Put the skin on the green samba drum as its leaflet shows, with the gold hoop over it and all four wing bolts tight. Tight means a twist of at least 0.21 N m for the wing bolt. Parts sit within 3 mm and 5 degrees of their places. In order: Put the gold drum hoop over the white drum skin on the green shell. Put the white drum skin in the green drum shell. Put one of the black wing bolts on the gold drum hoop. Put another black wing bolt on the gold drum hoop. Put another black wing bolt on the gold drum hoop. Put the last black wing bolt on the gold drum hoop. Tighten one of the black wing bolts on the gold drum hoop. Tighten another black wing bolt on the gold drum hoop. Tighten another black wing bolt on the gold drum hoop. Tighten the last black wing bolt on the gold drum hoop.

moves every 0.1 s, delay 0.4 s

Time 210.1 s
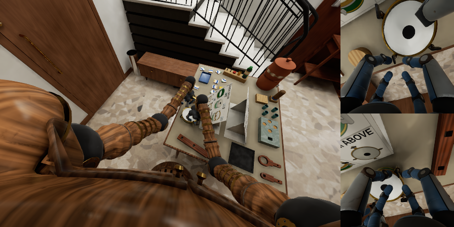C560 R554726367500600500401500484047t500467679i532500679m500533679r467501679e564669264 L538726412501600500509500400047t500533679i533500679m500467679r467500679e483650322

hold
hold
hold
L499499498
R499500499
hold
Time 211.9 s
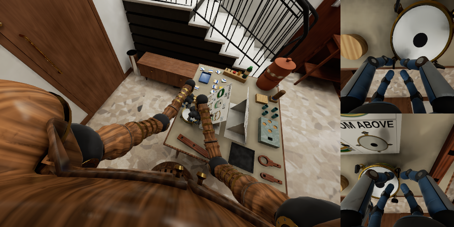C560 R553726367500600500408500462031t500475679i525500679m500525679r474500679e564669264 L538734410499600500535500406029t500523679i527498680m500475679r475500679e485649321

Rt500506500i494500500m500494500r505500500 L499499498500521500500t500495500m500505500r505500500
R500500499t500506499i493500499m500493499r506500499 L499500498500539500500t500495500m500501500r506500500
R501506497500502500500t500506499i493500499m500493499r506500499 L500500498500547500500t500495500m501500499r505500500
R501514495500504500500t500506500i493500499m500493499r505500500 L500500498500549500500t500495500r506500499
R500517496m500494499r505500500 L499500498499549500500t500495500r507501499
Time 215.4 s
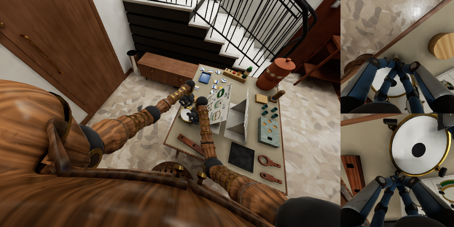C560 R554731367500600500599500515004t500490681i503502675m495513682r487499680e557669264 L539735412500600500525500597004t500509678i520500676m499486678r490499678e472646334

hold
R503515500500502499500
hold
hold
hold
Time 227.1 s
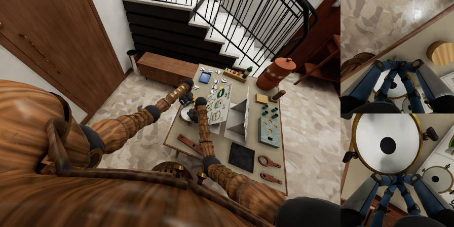C560 R554735369500600500580500440007t500487677i513499679m498513677r486501678e555669264 L536735413500600500518500598009t500515679i512501678m498486679r486500678e471645333

R500499499500497499500t500496499i505501499m501504499r496499499 L499499499500497500500t500504499i505499499m501495499r496501499
R500500499500483499500t500490500i512501500m502512500r489498499 L499499499500483500500t500510500i512499500m501489500r489501500
R500500499500464500500t500489501i512501501m502514501r489499500 L500499499500465500500i512499501m501489501r489501501
R500499499500455500500m502509501r492499501 L500499498500455500500r491501501
R500499499500453500500m501503501 L500499498500453500500t500502500r496500501
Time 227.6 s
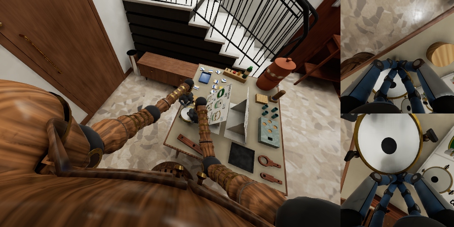C560 R554735369500600500581500442013t500484678i515498679m498516678r483502679e555669264 L536735414500600500516500599014t500517679i515502679m498484679r483499679e471646333

R500499498500453500500 L500499498500453500500m501499500r499500500
R500500498500453500500 L499499499500453500500
R500500499499453500500m500499500 L499499499501453500500r501500500
R500499499499453500500 L500499499501453500500
R500499499500453500500 L500499499500453500500
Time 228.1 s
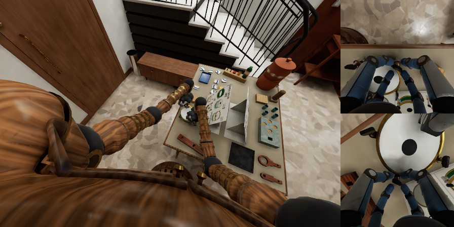C560 R554735369501600501600499502037t500472678i527499679m500529678r472500679e556669264 L536735414500600500454500589036t500527679i527500679m499472679r472500679e474646331

R500499499500453500500 L500499499500453500500
R499499499500453500500 L499499499500453500500
R500499499500453500500 L500499498500453500500
R500499499500453500500 L500499499501453500500
R500499500500453500500 L500499499501453500500
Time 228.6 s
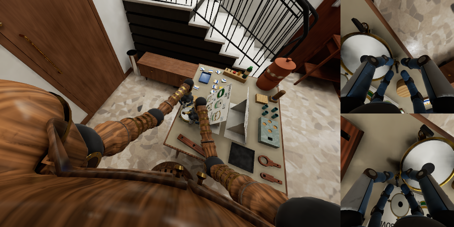C560 R554735369500600500560499580036t500472679i528500679m500528679r472500679e559669264 L536735414500600500402500518036t500528679i528500679m500472679r472500679e477647328

R500499500500454500500 L499499499500453500500
R499499499500454500500 L500498499500453500500
R500499499500453499500 L499498499500453500500
R500499499500453499500 L500499498501453500500
R500499499500453500500 L499499499501453500500
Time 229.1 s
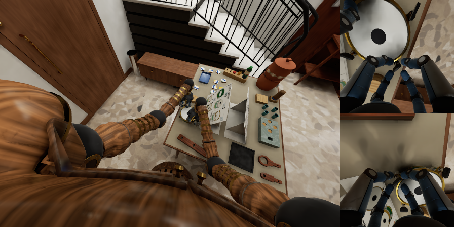C560 R554735369500600501473499596036t500472679i528500679m500528679r472500679e561669264 L536735414500600500426500433036t500528679i528500679m500472679r472500679e480648326

R500499499500453500500 L500499499500454500500
R499499499500453500500 L500499499500453500500
R499499499500453500500 L500499499501453500500
R500499499500453499500 L499499499501453500500
R500499499500453499500 L499498498500453500500
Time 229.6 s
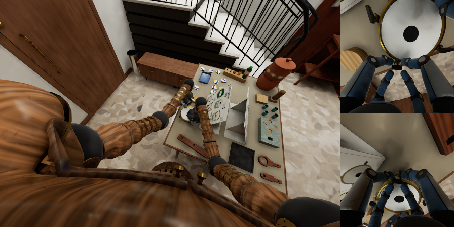C560 R554735369500600500408500539036t500472679i528500679m500528679r472500679e563669264 L536735414500600500507500400036t500528679i528500679m500472679r472500679e484648324

R500499499500453500500 L499498499500453500500
R499499499500453500500 L500499499501453500500
R500499499500463500500 L499499499501463500500
R500499499500482500500 L500499498501482500500
L499499499
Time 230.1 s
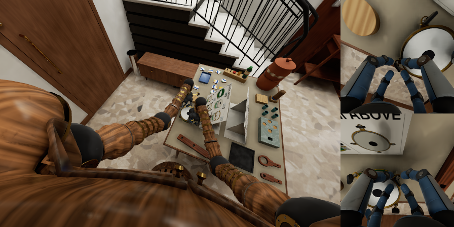C560 R554735369501600500413501451036t500472679i528500679m500528679r472500679e566668265 L536735414499600500583500445036t500528679i528500679m500472679r472500679e488647322

R499500499500500500500 L499499499500500500500
hold
R499499500500502500500t500504500i495500500m500496500r505500500 L499499499500501500500t500495500i495500500m500505500r506500500
R499499500500505500500 L500500499500504500500
R500499499500507500500t500504500i495500500m500495500r505500500 L500500499500506499500t500495500i495500500m500505500r506500500
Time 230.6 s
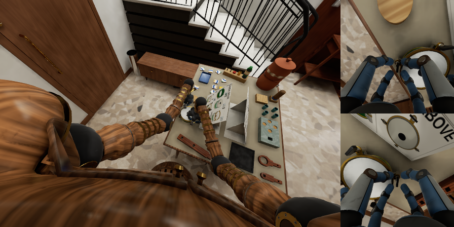C560 R554735369500600500449500414036t500472679i528500679m500528679r472500679e567668265 L536735414499600500600501494036t500528679i528500679m500472679r472500679e490647321

R500500499500507500500t500504500i494501500m500495500r505500500 L500500499500506499500t500495500i495500500m500505500r506500500
R499500499500506500500t500504500i494501500m500495500r505500500 L499500499500505500500t500495500i495500500m500505500r506500500
R499499499500504500500t500504500i494500500m500495500r505500500 L499499499500504500500t500495500i494500500m500506500r506500499
R500499499500511500500t500504500i494500499m500495500r506500500 L500499499500512500500t500495500i494500500m500506500r507500499
R500500499501530500500t500504500i494500499m500495500r506500500 L500499499500530500500t500495500i494500500m500506500r502500499
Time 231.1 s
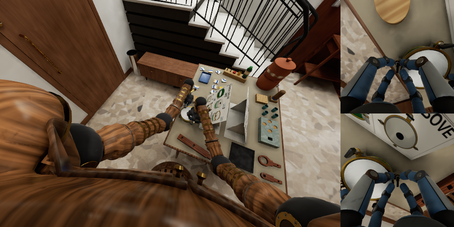C560 R554735369500600500444500417029t500476679i523499679m500524679r477500679e567668265 L536735414500600500599500489027t500523679i523500679m500477679r478500679e489647321

R500500499501544500500t500504500i494500499m500500499r506500499 L499499499500543500500t500494500i499500499m500506499
R499500499500548500500t500499500i499500500m499500499r506500500 L499500499500548500500t500500499m500507500
R499500500500548500500t500501500i498500499m499496499r502500499 L499500499500548500500t500496498i491501496m500506497r508499497
R499500499500548500500t500506497i491499495m499489495r508500495 L499499499500548500500t500492495i484502493m500511493r515498493
R500499499500549500500t500511494i484499490m498483491r513501491 L499499498500549500500t500487493i479502489m499516489r521497489
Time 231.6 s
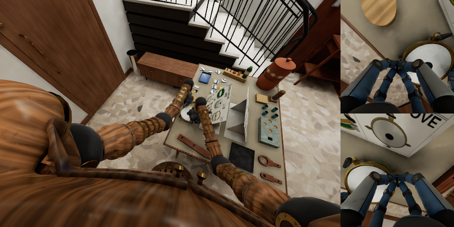C560 R554735369500600500424500435017t500482679i515500679m501519680r484500679e566668265 L536735414500600500593500463012t500515679i517500680m500484680r483501680e488647322

R500499499500549500500t500513492i481499488m498481489r517501489 L500499498500549500500i480503489m498517489
R499498499500548500500t500512493i482499489m498484491 L500498499500548500500m498517489r517497490
R500498499500548500500m497485492 L500498499500548500500i482505489
R500498500500548500500i482498490r515502491 L499498499500549500500r516496490
R500498500500549500500 L500498499500549500500
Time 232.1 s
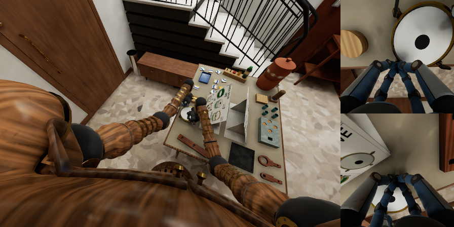C560 R554736369500600500403500522012t500484679i513501679m502515678r488499678e564669264 L536735413500600500526500403006t500513678i515498679m501487679r486502679e485648323

R500498500501549500500i482498489r515503491 L499498499500548500500
R499498499501548500500 L500498498499548500500
R499498499500548500500 L500498498499548500500
R499499500500548500500 L500498498500549500500i483506490r516495491
R500499500500549500500 L499498498500549500500
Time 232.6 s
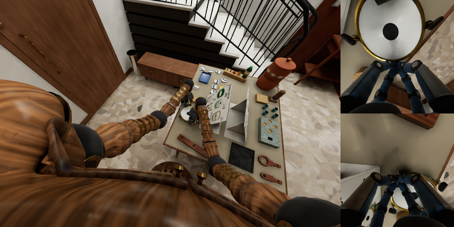C560 R554736369500600500460500592010t500485678i513501679m502514678r488499678e561669264 L536736414500600500438500422005t500512678i514498679m501488679r487502678e481648326

R500498499500549500500 L500498498500548500500
R500498500501548500500i482497489m497486492r516504490 L500498498500548500500i483507490r516494490
R500498500501548500500 L500498498500549499500
R499498500500548500500 L500498498500549499500
R499498500500549500500 L500498498500548500500
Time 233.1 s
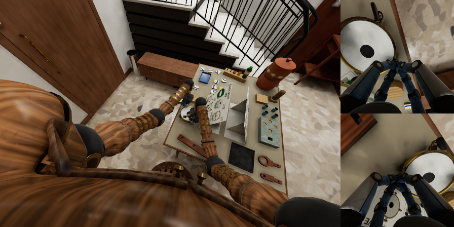C560 R554736369500600500550500587010t500485678i513501678m502514678r488498678e559669264 L536735414500600500400500504005t500512678i514498679m501488679r486502679e478647328

R499498500501549500500i482496489m496487492 L500498498500548500500
R500498499501548500500 L500497498500549500500i483508490m498517489r516493491
R500498499500548500500 L500497498500549500500
R499498499500542500500 L500498498500542499500
R500498500500524500500t501511494i482495489r516504490 L499498498500523499500
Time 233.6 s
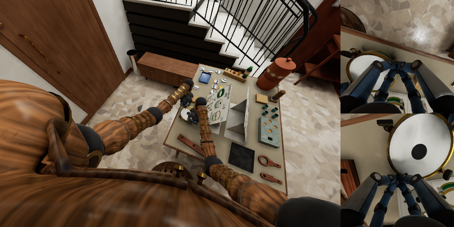C560 R554736369500600500599500511010t500485678i513501678m502514678r488499678e557669264 L536736414500600500443500582005t500512678i514498679m501488679r487502678e475646331

L500498499500507500500
hold
Li482509490m497517489r515492491
Rt501508496i486496492m497490495r512503493 Lt500491495i486504492m497513492r512496493
Rt500503499i495498498m499496499r504501498 L499497498500499499500t500497499i495502498m499505498r504498498
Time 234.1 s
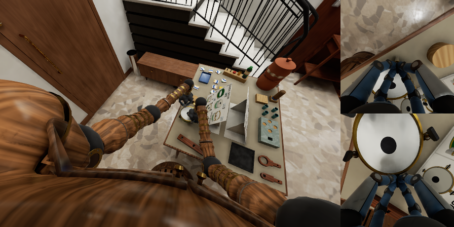C560 R554736369500600500579500439010t500485678i513501678m502514678r488499678e555669264 L536736413500600500516500599005t500513679i514498679m501488679r487502678e472645333

R499498499501499499500t500499500i501500500m500501500r499500500 Lt500501500i501500500m500499500r499500500
R499498499501498499500r499500500 L500498498500498500500t500501500r499500500
Rt500498499i501499499m499502499r498500499 Lt500502499i501500499m499498499r498499499
R501499499500499500500t500498499i502499499m499502499r498500499 L500499499501498500500t500502499i502500499m499498499r498499499
R500500499500495500500t500494500i507499500m499506500r493501500 L500499499501495500500t500505499i505501499m499494500r494499500
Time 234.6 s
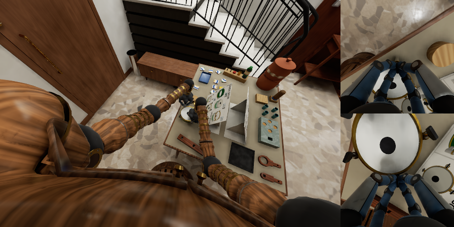C560 R554736369500600500579500439011t500485678i513501679m502515678r488499678e555669264 L536736413500600500517500599006t500513679i515498679m501487679r486502679e472645333

R500500499500479500500t500487501i514499500m499511501r485501501 L499499499500479500500t500511500i512502500m499487500r489499501
R500499499500462500500t500490501i511499501m499509501r487501501 L499499499499462499500t500511500m499487500r489498501
R500499498500454500500t500496501r493501501 L500499498500454499500i507501500m499492500
R500499498500453500500 L500499498500453500500
R500500499500453500500t500501500 L500499498500453500500
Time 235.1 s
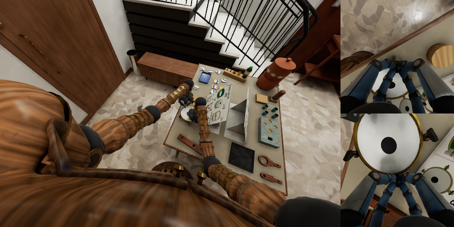C560 R554735369501600501582500443018t500481678i517501678m502518678r484499678e555669264 L536735414500600500512500599014t500517678i518498679m501484678r483502678e472646333

R500500499500453500500 L499499499500453501500
R500499499499453500500 L499499499499453500500
R500499499499453500500 L500499499499453500500
R500499500500453500500 L499499499500453500500
R499499499500453500500 L500499499500453500500
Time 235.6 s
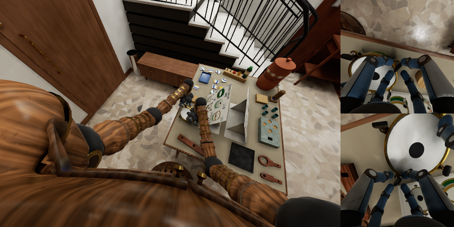C560 R554735369500600501597499522036t500472679i528500679m501527679r472500679e557669263 L537735414501600500434500575036t500528678i528500679m500472678r472500679e474647330

R500499499500453500500 L500499498500453500500
R500499499500453500500 L500498498500453500500
R500499499500453499500 L499499499500453500500
R500499499500453499500 L500499499500453500500
R500499499500453500500e501499503 L500499499500453500500
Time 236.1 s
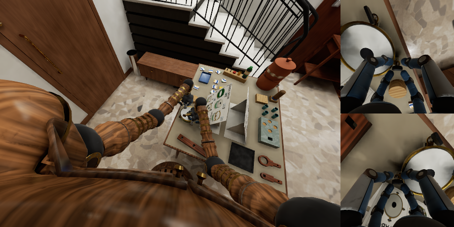C560 R554735369500600500542500591036t500472679i528500679m501527679r472500679e559669264 L536735414501600500400501494036t500528678i528500679m500472678r472500679e478648328

R500499499500453500500 L500499499500454500500
R499500499500453500500 L499499499500454500500
R500499499500453500500 L499498499500453500500
R499499499500453500500 L499499499500453500500
R500499499500454499500 L500499499500453500500
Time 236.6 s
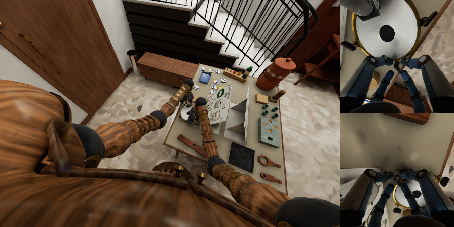C560 R554735369500600501454500589036t500472679i528500679m501527679r472500679e561669264 L536735413501600500443501418036t500528678i528500679m500472678r472500679e481648325

R500499499500454499500 L500499499500453500500
R499499500500453500500 L500498499500453500500
R500499499500453500500 L499499499500453500500
R500499499500453500500 L499499499500453500500
R500499499500453500500 L499499499500453500500
